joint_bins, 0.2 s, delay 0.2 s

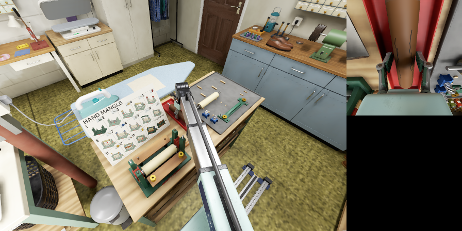R joints -60 88 168 168 0 -88 -31, 451 686 28, 0 0 -100, 100 1 0, 57. Torso joints 642. Base. Head 50 50. Camera 4 229 778, 41 49 -77, 77 -64 0

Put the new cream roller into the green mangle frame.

129 134 128 128 128 121 129 174 128 128 128 128 128 128
